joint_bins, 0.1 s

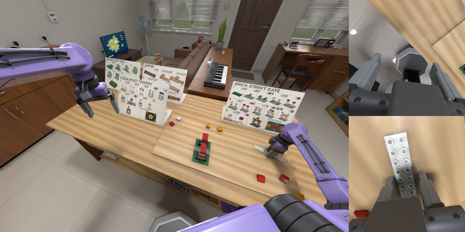R joints 149 121 38 84 -81 -110 -27, 318 -663 22, 0 0 -100, 63 -77 0, 45. L joints 149 8 21 77 9 -90 45, 560 177 335, 0 0 -100, 0 -100 0, 94. Torso joints 711. Base. Camera 129 -21 671, 69 -18 -70, -25 -97 0

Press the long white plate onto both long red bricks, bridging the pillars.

128 128 128 128 128 128 128 13 128 128 128 128 128 128 128 255 128 128 128 128
